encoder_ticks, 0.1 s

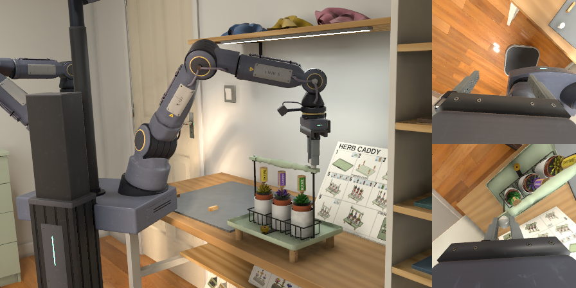R joints -58 -24 -127 68 -24 77 168, 74 -707 284, 0 0 -100, 88 48 0, 24. L joints -34 -27 -18 126 -27 87 22, 220 269 338, 0 0 -100, 0 -100 0, 110. Torso joints 554. Base. Camera -1239 -980 564, 90 39 -17, 39 -92 -4
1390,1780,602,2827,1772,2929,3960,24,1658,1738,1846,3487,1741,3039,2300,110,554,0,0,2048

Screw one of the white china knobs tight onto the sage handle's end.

1388,1778,602,2826,1770,2929,3959,35,1658,1738,1846,3487,1741,3039,2300,110,554,0,0,2048
